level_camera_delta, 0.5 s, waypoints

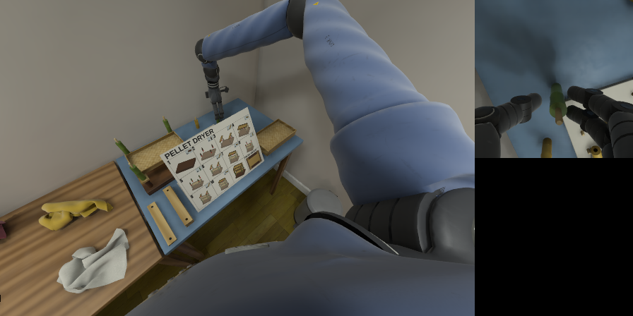R -126 621 811, 1 100 0, 35 -1 -94, 34, tips 0 -29 176, 15 28 178, -15 28 178. Base. Camera 1478, 0 80 60, 100 0 0

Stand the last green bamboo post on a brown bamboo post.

R500501500500500500485t500508500i500493500m500492500
